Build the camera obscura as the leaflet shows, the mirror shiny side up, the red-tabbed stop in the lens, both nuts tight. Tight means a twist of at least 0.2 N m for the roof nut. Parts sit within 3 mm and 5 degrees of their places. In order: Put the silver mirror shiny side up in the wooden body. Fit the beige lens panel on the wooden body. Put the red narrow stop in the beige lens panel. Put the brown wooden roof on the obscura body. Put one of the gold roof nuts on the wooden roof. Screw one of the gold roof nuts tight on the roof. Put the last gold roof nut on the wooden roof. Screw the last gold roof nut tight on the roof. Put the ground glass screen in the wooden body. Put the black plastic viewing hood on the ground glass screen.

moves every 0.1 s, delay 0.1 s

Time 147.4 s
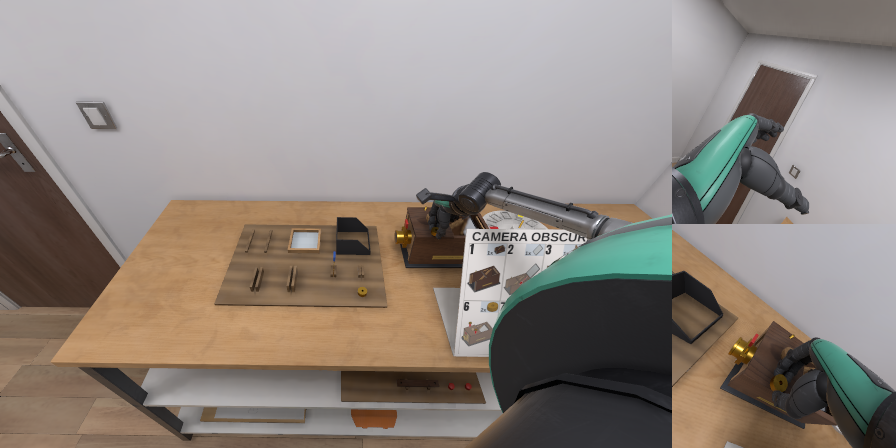C541 R568628393500600499513501599017t514528624i525561626m506560625r490541558l478541553e605559296 L354494254528515595584544469096t515512623i521394624m504394625r487393622l472396602e392578196 E470541

R500500499500550499500
R499500499499550499500
R499500499499550499500m500496498r499501499
R498500499499550499500
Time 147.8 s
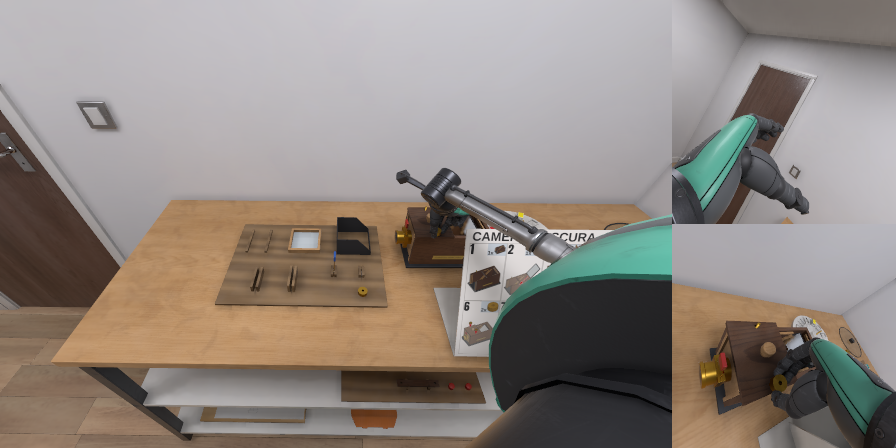C541 R568628393500600501577500564017t514528624i525560626m506559625r490542556l478542551e591574301 L354494254528515595584544469096t515512623i521394624m504394625r487393622l472396602e392578196 E470541

R498501498499550499500
R498501498499549499500
R498500499499535500500
R498500499499515500500t504514497i498492498r500501500
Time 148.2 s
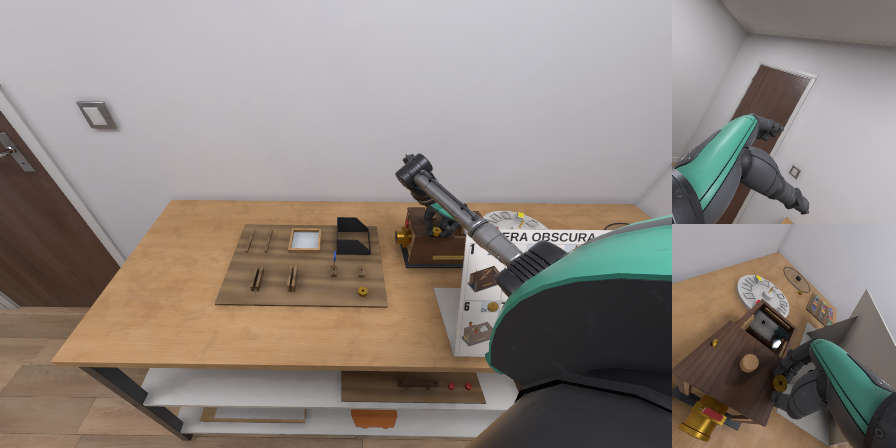C541 R568628393500600501600500495017t514527624i525560625m506559624r489542556l478542551e570579312 L354494254528515595584544469096t515512623i521394624m504394625r487393622l472396602e393578196 E470541

Rt504512497m500497498
Rt504510498i498492498m500497499
hold
hold
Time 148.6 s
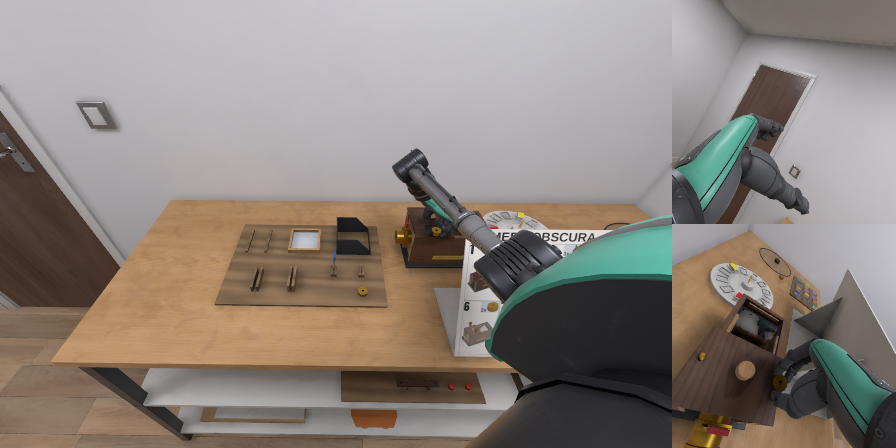C541 R568628393500600500598500482017t515528624i525561626m506559624r490543556l478542551e566578315 L354494254528515595584544469096t515512623i521394624m504394625r487393622l472396602e392578196 E470541

R499501500500494500500t501507498i498494498m500498499
R500501500500486500500t500502500i500499500m500499500
R501500501500471500500t500499500i500501500m500501500e531502484
R501500501500457501500t499498500i500501500m500502500
